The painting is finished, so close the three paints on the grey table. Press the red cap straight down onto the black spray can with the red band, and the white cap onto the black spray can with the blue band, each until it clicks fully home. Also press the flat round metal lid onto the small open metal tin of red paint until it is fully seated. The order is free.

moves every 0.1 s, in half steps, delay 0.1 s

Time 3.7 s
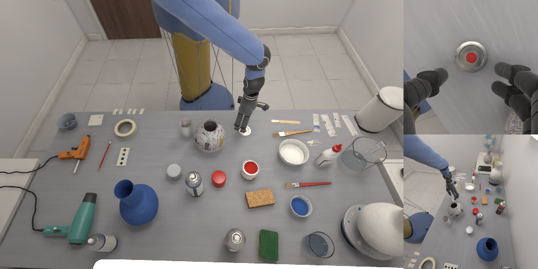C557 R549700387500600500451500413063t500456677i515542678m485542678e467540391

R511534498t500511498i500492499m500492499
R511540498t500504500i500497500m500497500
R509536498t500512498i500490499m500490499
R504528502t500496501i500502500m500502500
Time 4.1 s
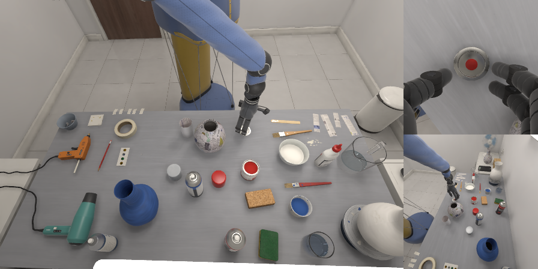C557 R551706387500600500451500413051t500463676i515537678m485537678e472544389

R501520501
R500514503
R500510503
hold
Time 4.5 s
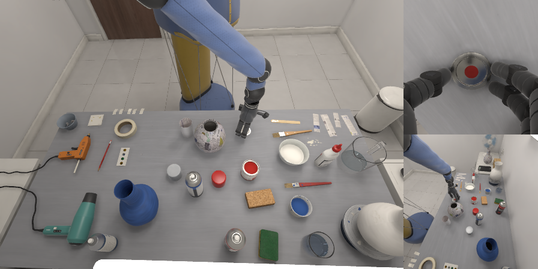C557 R551712386500600500451500413055t500460676i515538678m485538678e475547388

hold
R500498503
R500498503
hold
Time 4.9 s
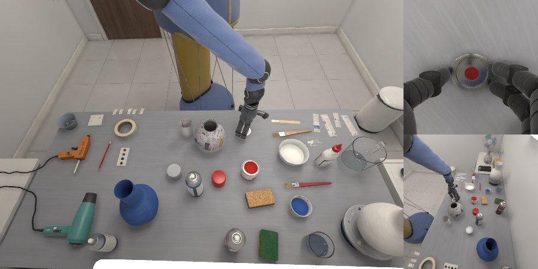C557 R552713386500600500451500413057t500460677i515539678m485539678e475548388

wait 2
R500500503
R500502503
R500496503
Ri500500501m500500501
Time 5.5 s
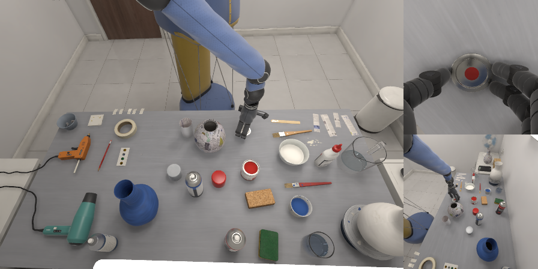C557 R552713386500600500451500413057t500460677i515539677m485539678e475548387

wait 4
Rt500501500i500499500m500499500
Rt500505500i500495500m500494500
hold
Rt500505500i500495500m500494500
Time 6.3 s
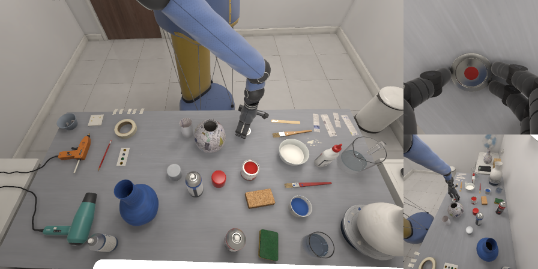C557 R551713386500600500451500413051t500463677i515536678m485536678e475548388

Rt500505500i500495500m500494500
Rt500505500i500495500m500494500
Rt500505500i500494500m500499500
Rt500501500i500494500m500500499
Ri500498499
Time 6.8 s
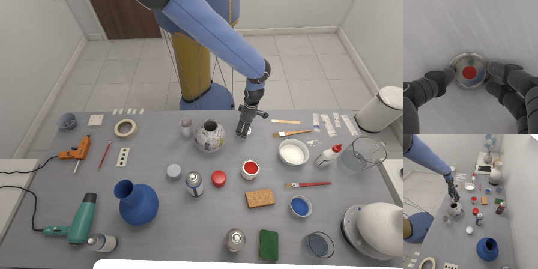C557 R552713386500600500451500413044t500466677i515533679m485533678e475548388

Rt500505499i500496499m500495499
R501498501t500509498i500493498m500492499
Rt500512497i500491498m500490498
R500498503
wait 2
R500470500
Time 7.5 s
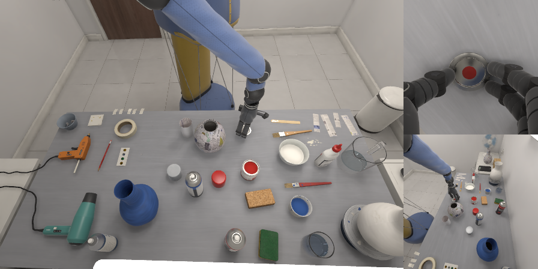C557 R552713386500600500451500413044t500466677i515533678m485533678e475548388

R499444493500502500500
R498434472500512500500
R497440446500522500500
R495448423500528500500
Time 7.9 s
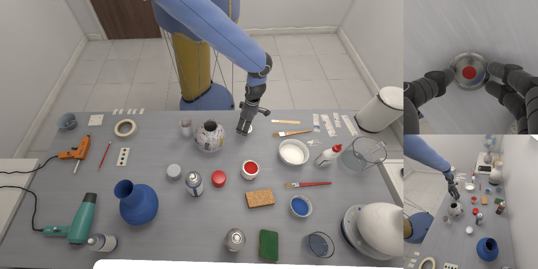C557 R551703383500600500448500415044t500466677i515533678m485533678e471542390

R494456411501532501500e477504499
R493458403501536501500
R495458402499536501500
R496456404499536501500
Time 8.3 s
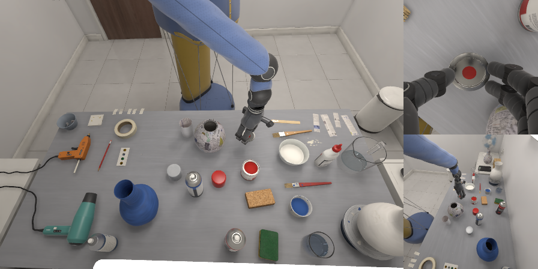C557 R550692361500600501427501432044t500466677i515533678m485533678e465541391

R496460406499534501500
R494468411499532501500
R494478419497530500500e515522489
R496488430497524500500e516526488
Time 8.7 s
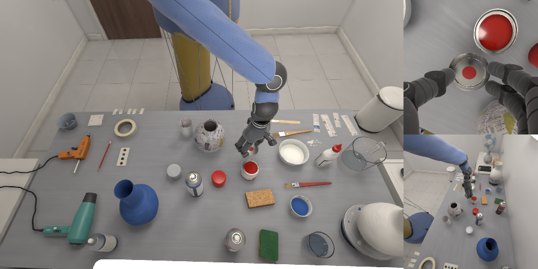C557 R549685343500600501413501450044t500466677i515533678m485533678e466541390

R496494445499518501500e517524489
R498494472499510501500e515516492
R500494494497504500500e507508496
hold
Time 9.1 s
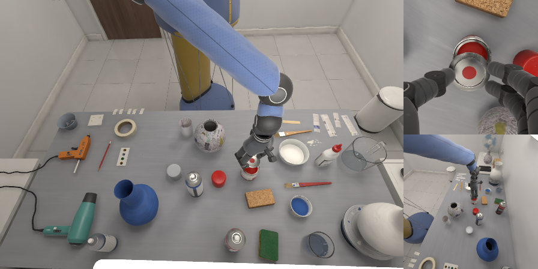C557 R548684330500600501407501463044t500466677i515533678m485533678e469544389

hold
hold
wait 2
R501498504
hold
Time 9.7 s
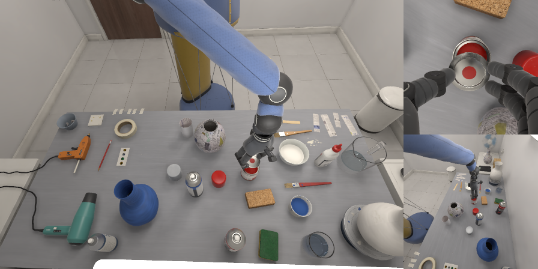C557 R548684330500600500407500463044t500466677i515533678m485533678e468544389

hold
hold
R499516493
R501534483
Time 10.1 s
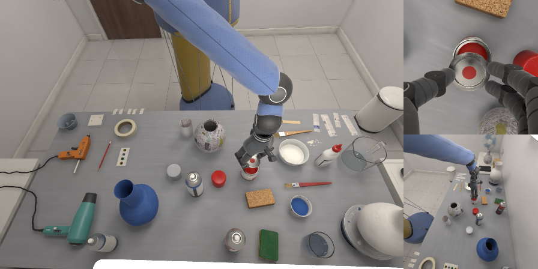C557 R549685330500600500407500463044t500466677i515533678m485533678e468544389

R501540486
R500530494
R499520501
R498512504
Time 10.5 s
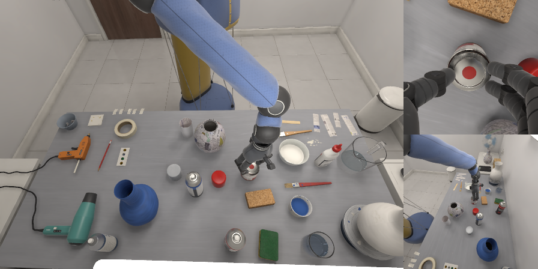C557 R549693327500600500407500463044t500466677i515533678m485533678e472549387

R498510504
R500514503
R499520501
R500522503
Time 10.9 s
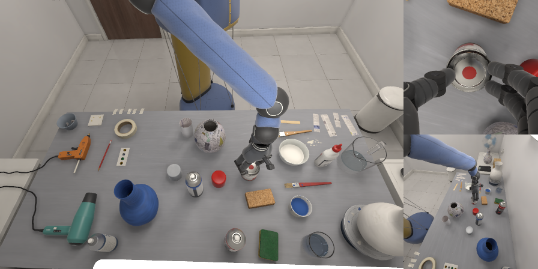C557 R549694327500600500407500463044t500466677i515533678m485533678e472550387

R497526503
R497528503
hold
hold
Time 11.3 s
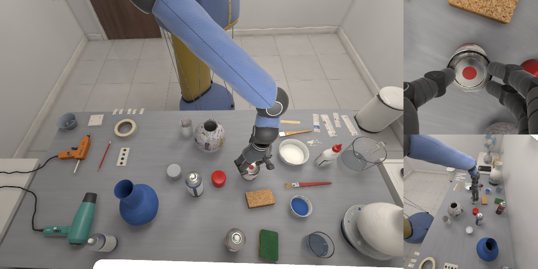C557 R549694327501600499407500463044t500467676i515533678m485533678e473551387

R497522503
R497516503e500518494
R497510503e497516494
R497506503
hold
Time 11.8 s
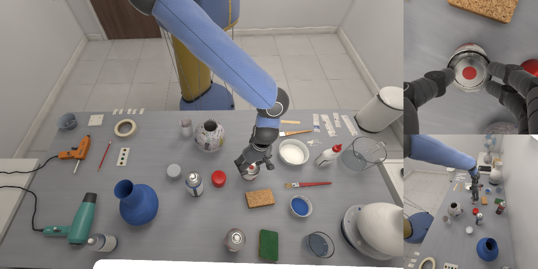C557 R549694327500600500407500463044t500466677i515533678m485533678e472551386

R498506504
hold
hold
R500496503
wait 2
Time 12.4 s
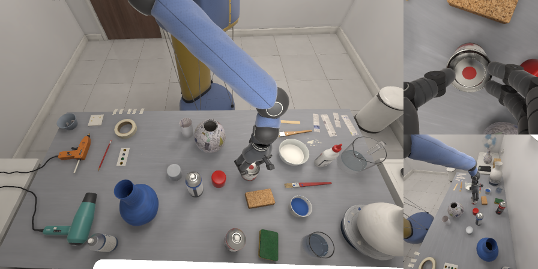C557 R549694327500600500407500463044t500466677i515533678m485533678e472550387

hold
Rt500511497
Rt500509497i500493498m500492498
Rt500501499i500500499m500499499
Rt500495500i500505500m500505500
Rt500493500i500507500m500507500
Rt500492500m500507500
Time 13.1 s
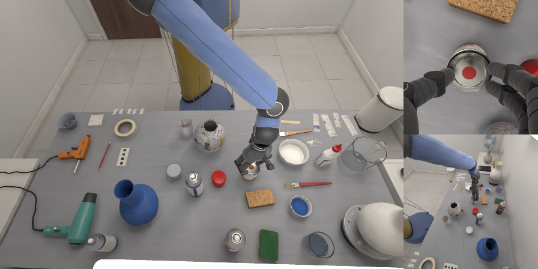C557 R549694327500600500407500463045t500466676i515533678m485533678e472550387

Rt500493500m500504500
Rt500497500
Rt500500501
Rt500501500
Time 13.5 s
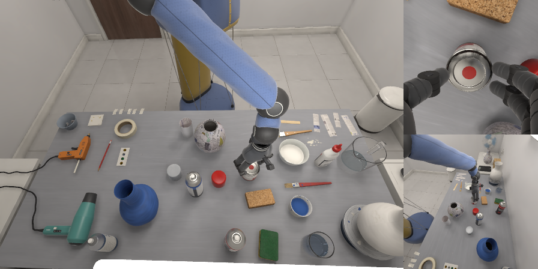C557 R549694327500600500407500463058t500458676i515539678m485539678e472550387

hold
Rt500501500
hold
R500496503t500498500i500502500m500502500
R493482504t500490500i500511500m500511500
R483462505497502500500t500482500i500518500m500518500
R460456507487508501500i500516500m500516500
R436466513477516502500
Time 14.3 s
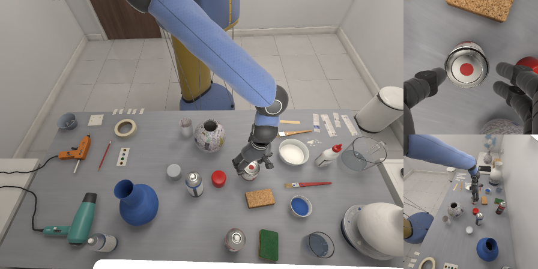C557 R547691327500600499407500464075t500450677i515548678m485548678e469548388

R416476514473520500500e402490514
R409482516470520500500e397498515
R407488514469522501500e404502517
R407488514469522501500
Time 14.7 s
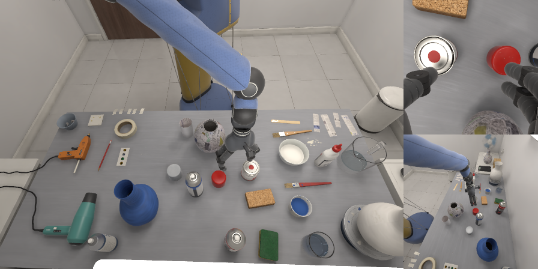C557 R530685329499598480403495477094t500441677i515557678m485557678e448544391

R407486514469522501500
R406486515469522501500
R407490514469522501500
R407492514469522501500
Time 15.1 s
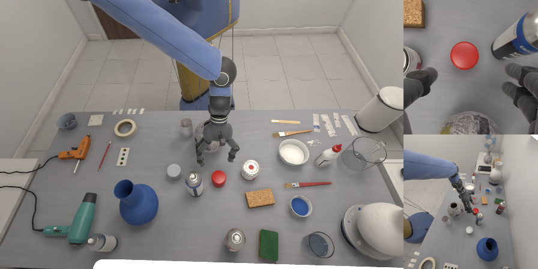C557 R509683331495591459400492496094t500441677i515558678m485558678e428544396

R410500514469522501500
R414508513467522503500e466526504
R422516512470522503500
R429522511473520503500
